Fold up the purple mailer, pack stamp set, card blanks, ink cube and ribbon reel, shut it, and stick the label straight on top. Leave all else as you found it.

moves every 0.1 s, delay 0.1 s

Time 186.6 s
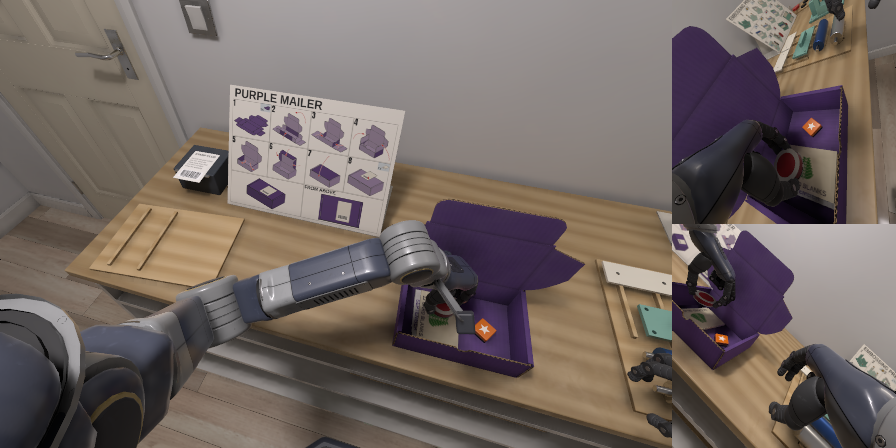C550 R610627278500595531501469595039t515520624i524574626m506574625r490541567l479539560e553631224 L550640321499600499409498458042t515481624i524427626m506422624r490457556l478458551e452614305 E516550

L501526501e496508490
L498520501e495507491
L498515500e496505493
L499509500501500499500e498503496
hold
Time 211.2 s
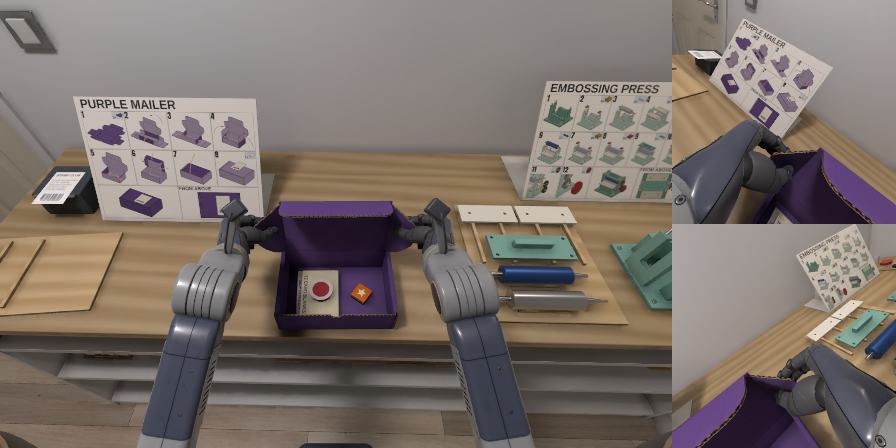C550 R531620351444557560578511562000t514538624i523551624m506553626r490543556l478542551e553631238 L466620351557557559577489437000t514461623i523449625m506446625r490457556l478458551e444631238 E500550

R502499502t501504499i500499500m500497499 L498499501500501500500t501497499i500502499m500502499
R503499502500499499500t500499500i500501500m500501500 L498499501t500501500i500499500m500499500
Rt500498500i500502500m499502500 L498499501500501500500t500502500i500498500m500498500
R503499499t500497500i500504500m499503500 L498499499t500502500i500496500m500496500
R503499497t500497499i500505500m500504499 L496500497t500503500i500495500m500495500
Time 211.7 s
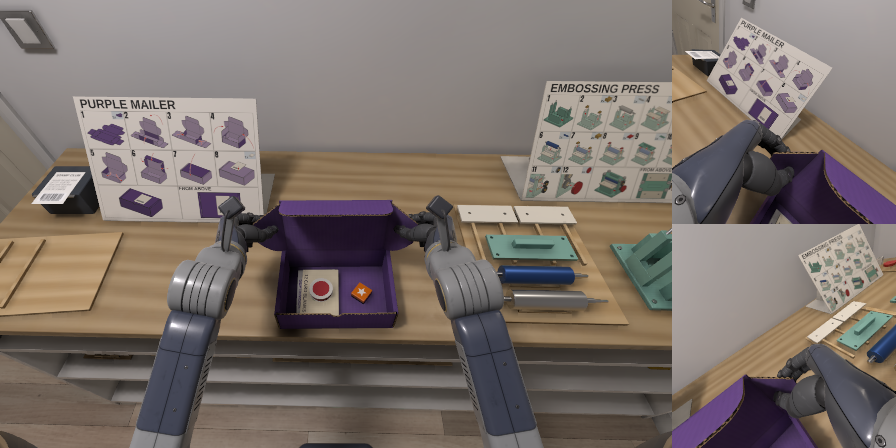C550 R532620352443557559577510564003t514536624i523552624m506555626r490543556l478542551e556631240 L465620352558557558576489435003t514464624i523448624m506444625r490457556l478458551e442631240 E500550

R507500493t501489500i500513501m500513500r500498503l500499501 L492500493t501512500i500486501m500488500r500501502l500501501
R513500488t501482500i500516501m500515499r500498506l501498505 L488499488t501524500i500480501m500483500r500502506l501502505
R519499483500498500500t501477500i500522501m500524499r500499504l500498504 L482499484500502500500t501524500i501476501m500479500r500502505l500502504
R522499483500495500500t500484500i501519501r500501505l501498506 L480499483500505501500t500515500i501482500m500484500
R516499492500486499500t500491500m501512500r500500505 L487499492500514502500r500502503l501502503
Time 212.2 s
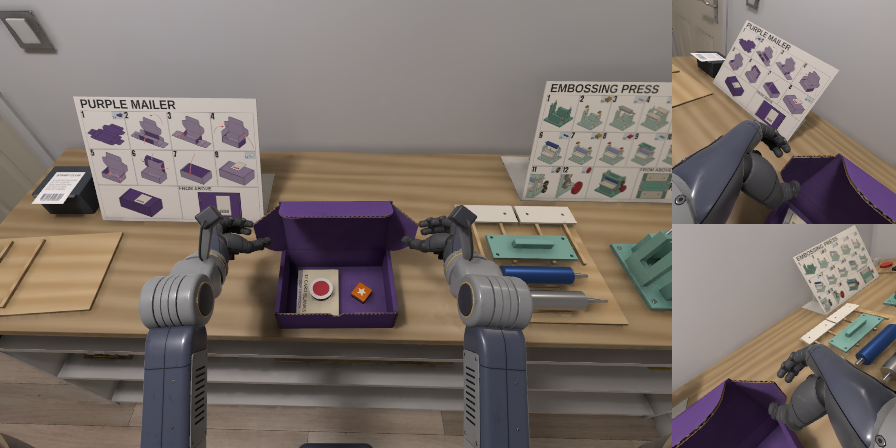C550 R539620347442557558575511565044t515516624i523574625m506576625r490541560l478540555e540630233 L459620347559557557574489434049t515487624i523424626m506423625r490459561l478460555e456630234 E500550

R508498503499477497500r500499505l501499504 L495499503499523503500r500502503
R504498508499474496500l500500502 L497499509499526503500r500501503
R502498508499473497500 L498498509499527503500r500500502l500500501
R501497507499473497500 L498497507499527503500l500499501
R501497506499473497500 L498497506499527503500r500499502
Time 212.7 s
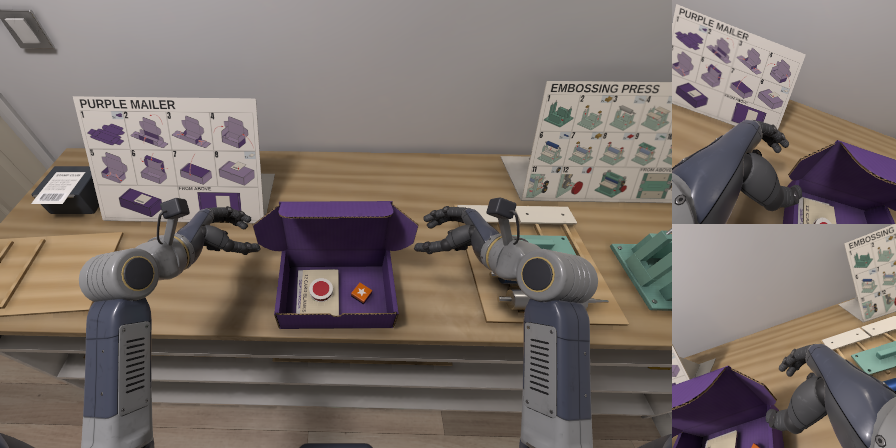C550 R542619348426562527540509591058t515510624i524583626m506583625r490540566l479539559e561630242 L456620348574562526539492408058t515490624i524417625m506417625r490461564l479462558e436630243 E500550

R501498507499473497500 L499498507499527503500l500499501
R500498508499474497500 L500498509499526503500e454476533
R499497509499474498500 L500497510499526502500l500500501
R499497509499474498500e530471537 L500497509499526502500
R498497510500474497500e523469539 L501497510499526503500
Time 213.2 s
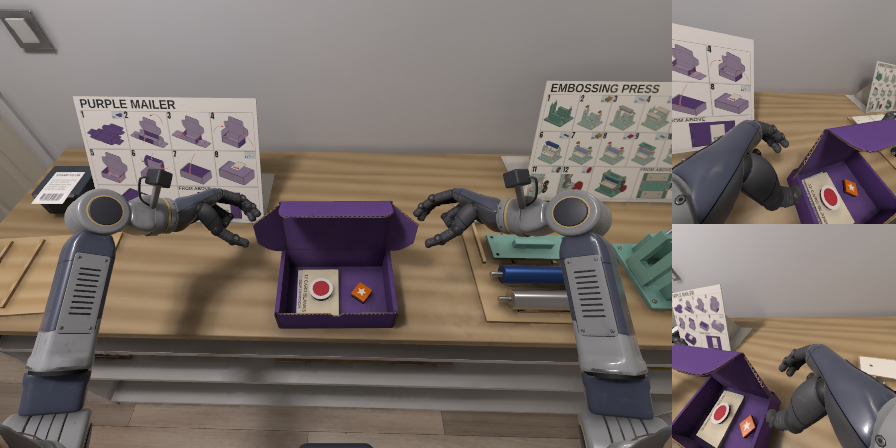C550 R542619351426566486490510599058t515510624i524583626m506583625r490540566l479539559e588619260 L456619352573566485489490401058t515490624i524417625m506417625r490460566l479461559e409619261 E500550

R497497511500474497500 L502498511499526503500
R496497515499474497500 L502498515499526503500
R494497519499476497500 L504497517500524503500
R489498518500485499500 L510498516500515501500
R484499513500495500500 L515499513500505500500
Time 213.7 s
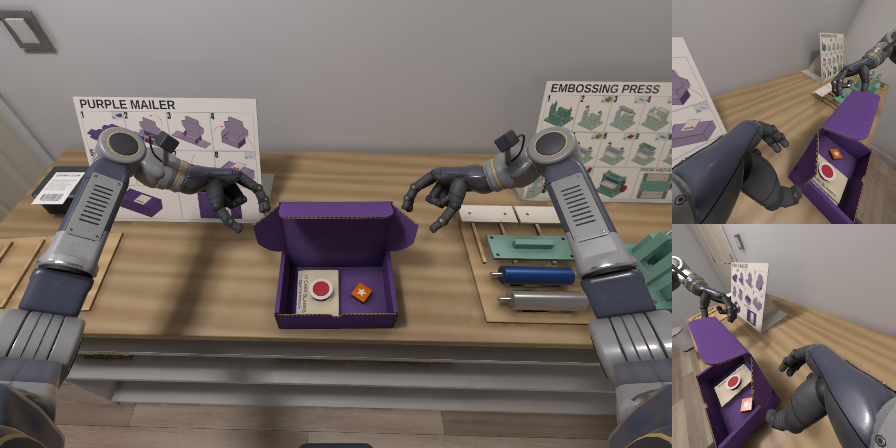C550 R540618358445569454446513583058t515510624i524583626m506583625r490540566l479539559e594601284 L457618359555569453445487417058t515490624i524417625m506417625r490460566l479461559e404601285 E500550

R484499504 L516499505
R487499498 L514499498
R492500497 L508499496
R497500499501500500500
hold
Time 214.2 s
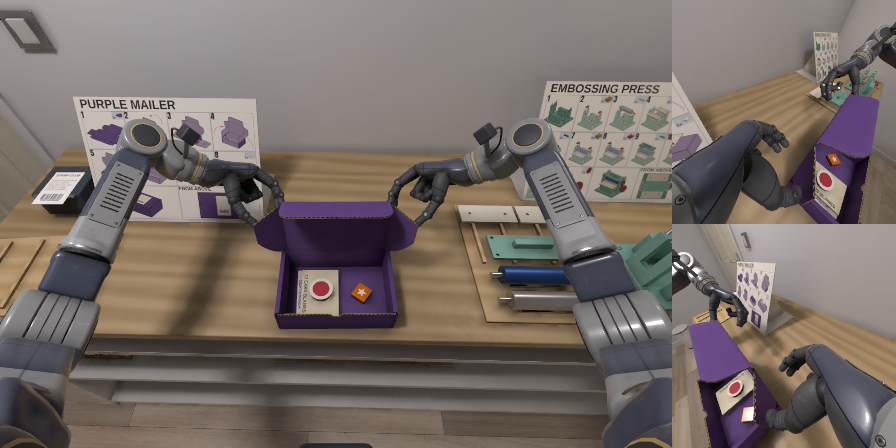C550 R533617361446569453445513582058t515510624i524583626m506583625r490540566l479539559e590599290 L464618361554569452444487418058t515490624i524417625m506417625r490460566l479461559e407599291 E500550

hold
R501500493499500500500 L498500493
R501499488499499500500 L497500487499499500500
R498499488 L500499487
R496499490 L504499489
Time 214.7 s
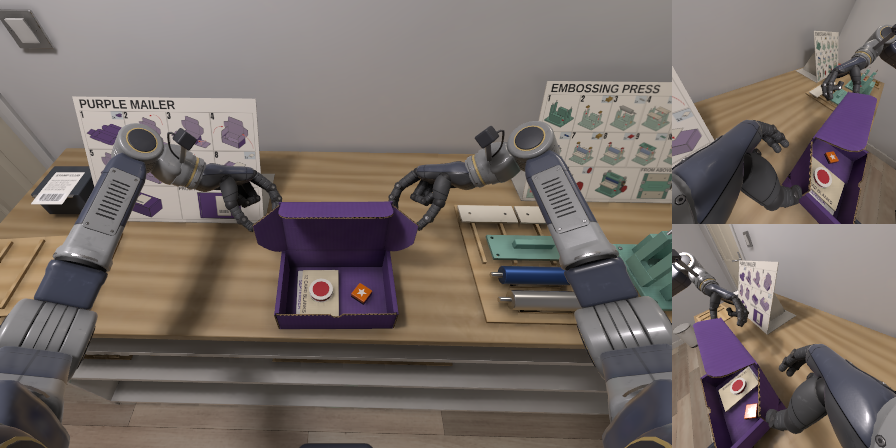C550 R533617358446569452444513582058t515510624i524583626m506583625r490540566l479539559e590600288 L463618358554569452445487418058t515490624i524417625m506417625r490460566l479461559e406600288 E500550

R494499490e503502496 L506499489e497503495
R491499490 L509499489
R487499493 L513499492
R485499497 L515499497
R485500499t501501500 L515500499
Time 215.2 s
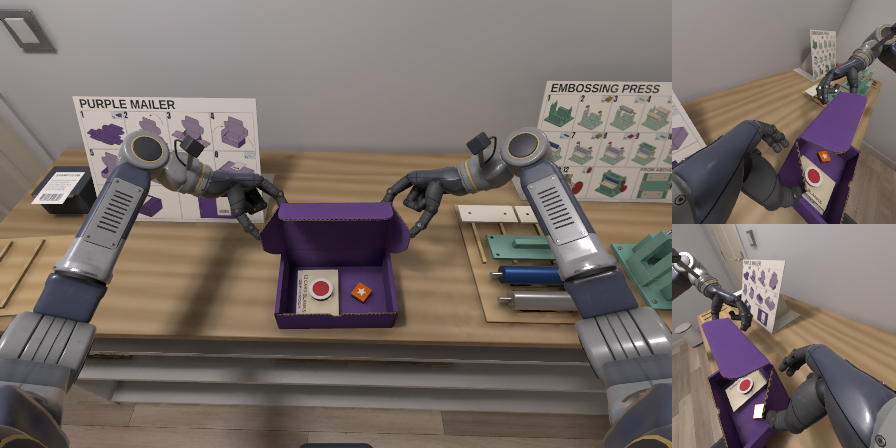C550 R528617354446569452444513582059t514509624i524583626m506583625r490540566l479539559e591602286 L468618353554569452444487418059t514491624i524417625m506417625r490460566l479461559e406603285 E500550

R486500499t501502500 L514500499t501498501
R488500498t501503500 L513500498
R489500497t502504500 L512499498t501497501
R489499496 L511499497t501496500
R491499497t502504500 L509500496
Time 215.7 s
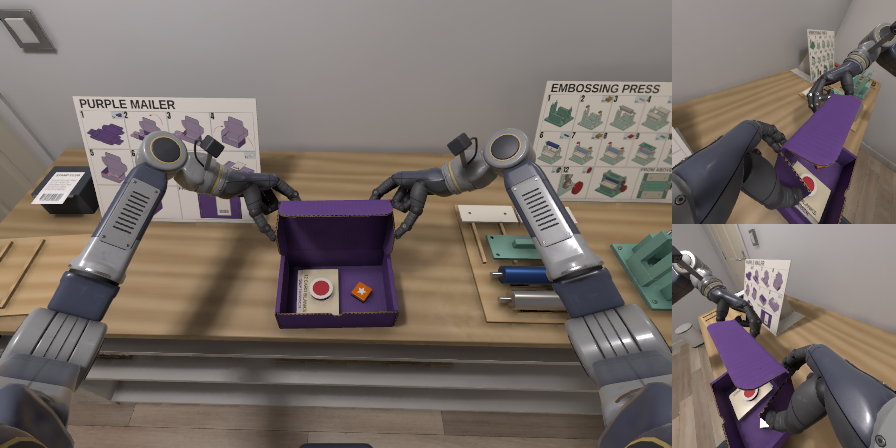C550 R522617353446569451444513581059t514509624i524583626m506583625r490540566l479539559e589603287 L475618353554569452444486418060t514492625i524417625m506417625r490460566l479461559e408604286 E500550

R495500498t502504500 L506500497t502495500
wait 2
R500499499 Lt502497500
hold
L500499499501500500500
R500500496503500500500 L499500496504499500500t502498500
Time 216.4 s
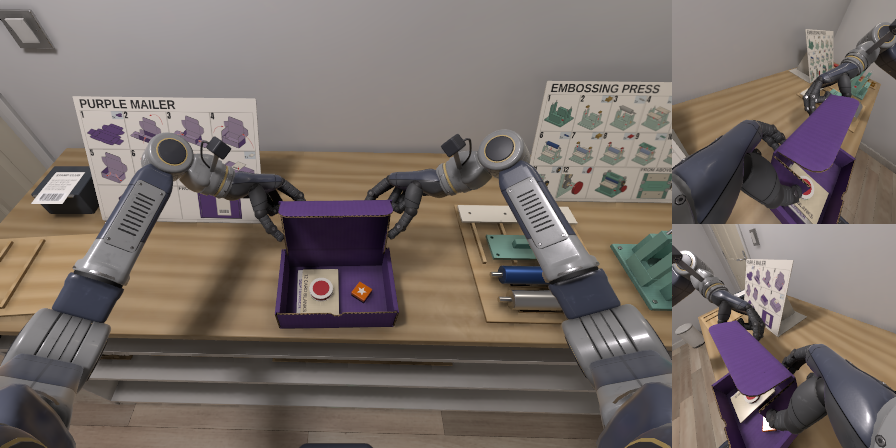C550 R520617353446569452444513582058t515510624i524583626m506583625r490540566l479539559e588604287 L477618352554569452444486418057t515489625i524417625m506417625r490460566l479461559e409604286 E500550

R500501492508499500500 L499501491508499500500
R500503485515499501500 L500503483514500499500
R500505479520500502500 L501505478520500498500e501525463
R500507477521500503500 L501507477521500498500
R500509478520499504500e490526459 L501509478520501497500
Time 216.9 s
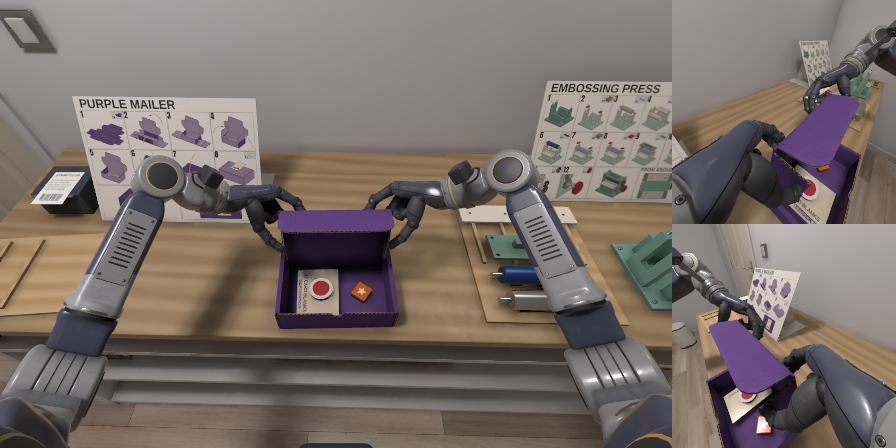C550 R520619348445577467443495582058t516511624i524583626m506583625r490540566l479539559e588611276 L477620347556577468445505417057t516489625i524416625m506417625r490460566l479461559e409613274 E500550

R500512480520498504500 L501512480520502496500t501500499
R501514481520497505500 L501514481520503496500
R501515482519497505500 L501515481520503496500t500500499
R500516483519497505500t500501501i499500500 L501516482519504495500t500499500
R500517485519496505500 L501517484518505495500t500499501
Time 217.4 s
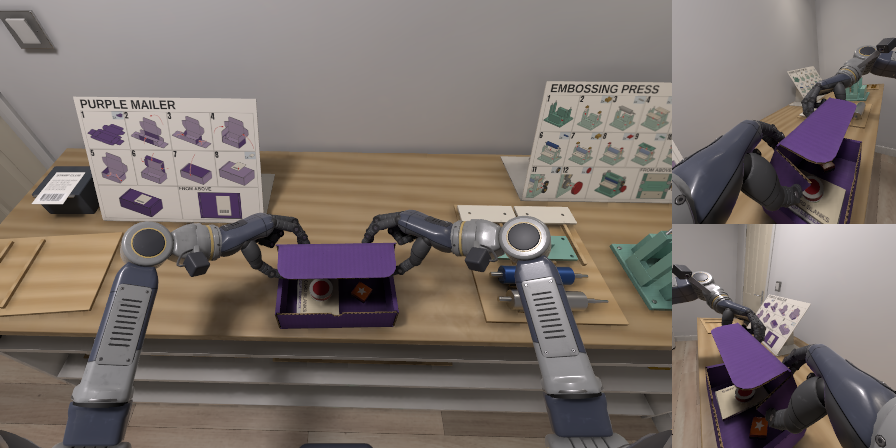C550 R520626338439579496442460571057t516511624i524584626m506583625r490540566l479539559e576626253 L477626338561579498445541427058t516489624i524416625m506417625r490460566l479461559e423627251 E500550

R500517488517495505500 L500518487517505496500
R500515491513495504500 L501516490514505497500t500499501i500502501
R500512493510496503500 L501513493510505498500
R500508496505497502500 L501507496505503498500i500503500
Li500503500
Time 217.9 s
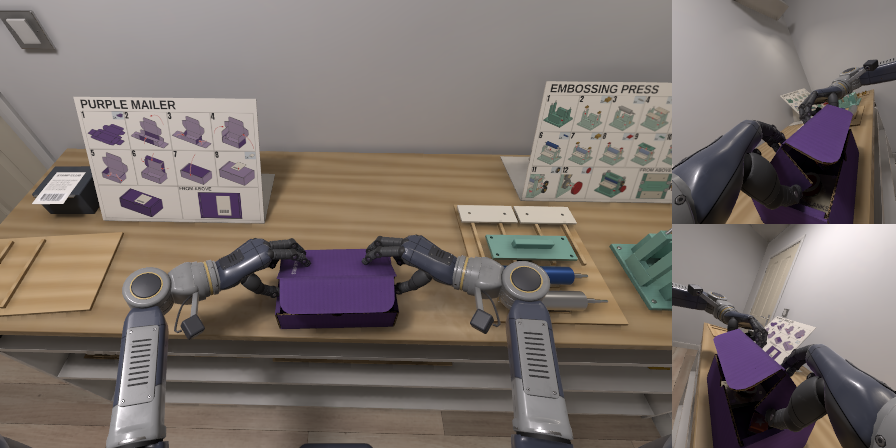C550 R520634334433573514442436551058t515510625i523584626m506583625r490540566l479539559e561630242 L477634333567573516443563447058t515490625i524416626m506417625r490460566l479461559e440631241 E500550

R500500499t500502499
R500499499500500500500i500499500m500498500 Lt500497500i500501500m500501500
R501499499t500506499i500497499m500496499r500500499l500500499 L499500499t501493500i500503500m500503500r500500498l500499498
R508495499t500506500i500497500r500500498l500500498 L491496499r500500497
R517489499500501499500t500507500i500495500m500496500 L483490501500501502500i500504500m500503500
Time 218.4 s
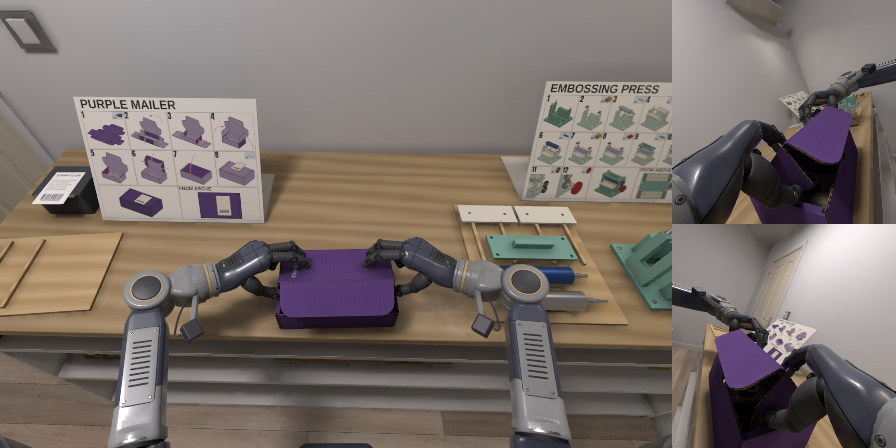C550 R520634333432572514442436550057t515511624i523583626m506582625r490540566l479539559e561630242 L477634333568572516444564448057t515489625i523416626m506418625r490460566l479461559e440631240 E500550

R525480497499504497500t500506500i500494500m500496500r500501498 L478481511500506509500t500495500i500506500m500503500
R526472494497509494500t500506500m500496500l501501499 L481476523500510517500t500494499m500504499l501500499e432481545
R515466491495514489500t500505499i500495499m500495499 L495483535501513521500t500494499i500505500m500505500
R501462488494518486500t500505499i500495499r500500499 L511493541501514522500t500492498i500505499m500506499r500499499
R486464485494520485500t500497500i501500500m500501500r500499503l500500502 L523498541501514523500t499503501i500502500m500499501r500500502l500500502
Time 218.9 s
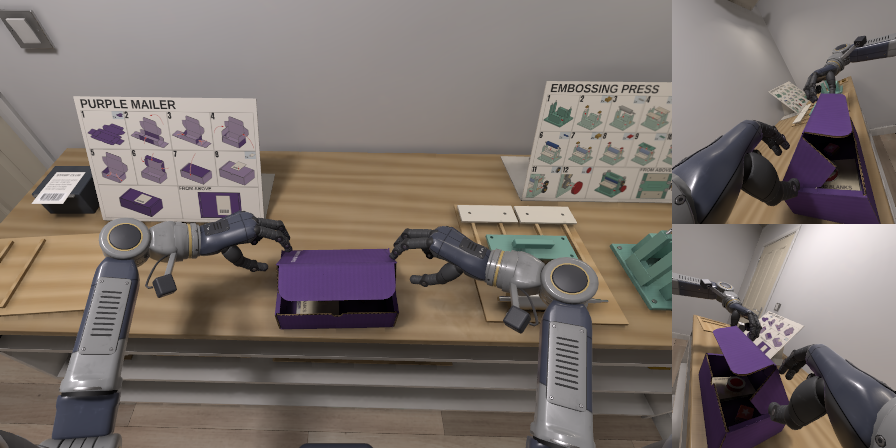C550 R531622331442579519443444560042t515520624i523577625m506576625r490541563l479540557e562630242 L469626342551585507424549458043t516480624i524422626m506424624r490460563l479460557e415622259 E500550

R474469485494521486500m500503501l500499503 L531501536502513522500t499505501
R475479489496517489500r500500502e513498507 L529504523502509517500
R487491495r500500501 L516504508501504508500r500500502l500500501
L504502500
hold
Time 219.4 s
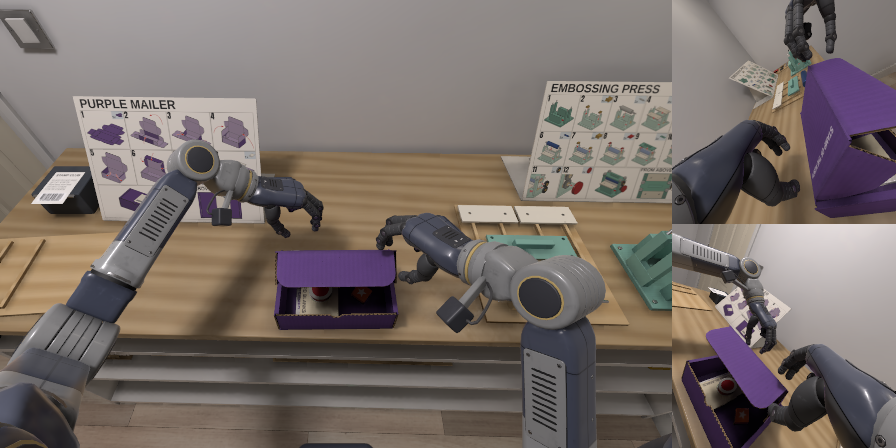C550 R523609326468591525455461580045t515517624i524577625m506577625r490540566l479539560e562630242 L480627357522598500405521476045t515483625i524424626m506423625r490460565l479460559e411605288 E500550

R497499498500501499500 L502500500500501501500
R486497497498506495500 L513504505500504507500
R474496497496512492500 L525511509501507512500
R466497502496513491500e539480565 L531520510501508513500
R462496508497512491500e530467587 L530526508501507512500
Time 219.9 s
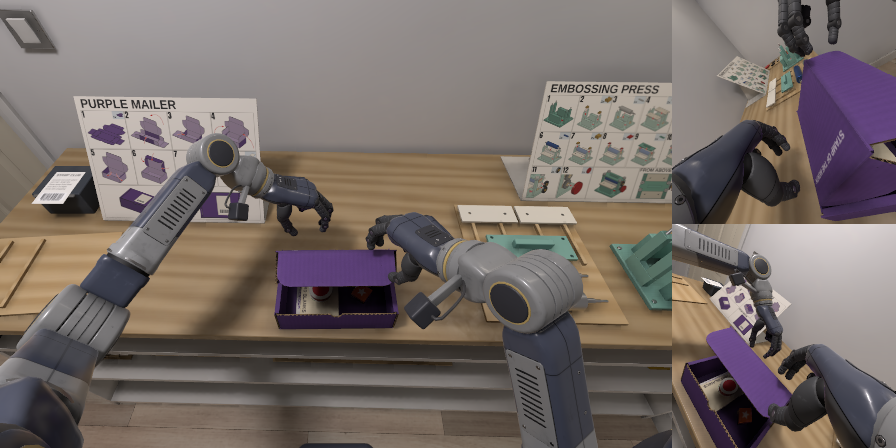C550 R519609326474593525458466584045t515517624i524577625m506577625r490540566l479539560e569628250 L484629359515599500403514480045t515483625i524424626m506423625r490460566l479460559e416601295 E500550

R465496511499511494500e505468577 L520529504501505508500
R470497510499508496500e487478552 L507528499
R476498507499504497500e483486532 L500523495
R482498505500502498500e486490520 L499517495
R491499503500502500500 L500510496
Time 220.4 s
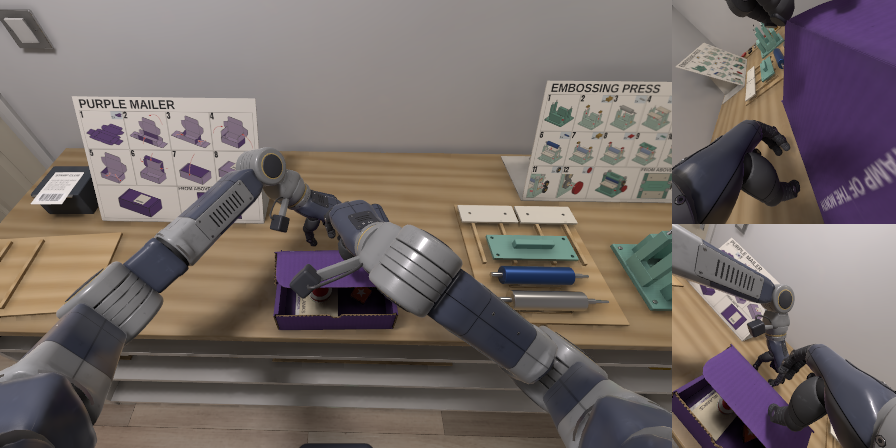C550 R500607330492597524471475592045t515517624i524577625m506577625r490540566l479539560e571615284 L494645361500600500401500489045t515483625i524424626m506423625r490460566l479460559e424600299 E500550

hold
R501500499500500500500
hold
hold
hold
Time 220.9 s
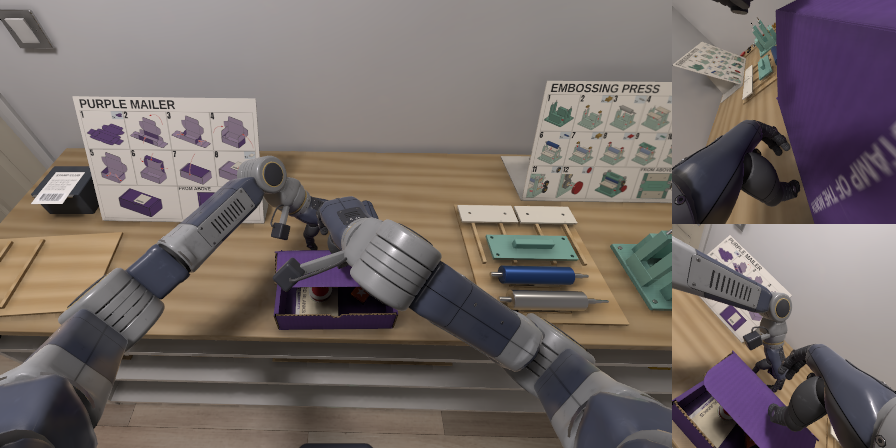C550 R498607332493597524473475593045t515517624i524577625m506577625r490540566l479539560e569613287 L494648361500600500401500489045t515483625i524424626m506423625r490460566l479460559e424601298 E500550

R500504496501500501500 L500502495500501500500
R500508494503501501500 L501503491
R500507493503501501500 L501502491
R500506493503500501500 L500500494
R500510493505500501500
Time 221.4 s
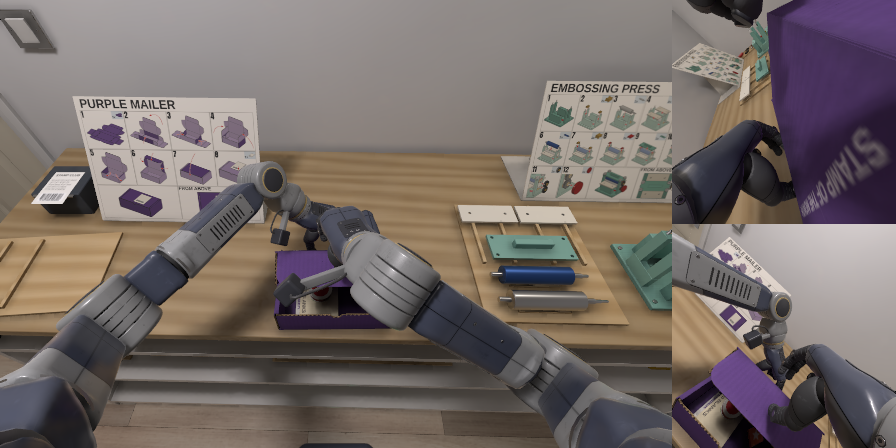C550 R498610330492596527474472592045t515517624i524577625m506577625r490540566l479539560e570616283 L494649359500600500401500490045t515483625i524424626m506423625r490460566l479460559e423603297 E500550

R501514490507501501500e508514469
R502515486509500502500e510516459
R502514485511500503500e513514454
R500513487511500503500e518506464
R499513490510500503500i499499500e524495483
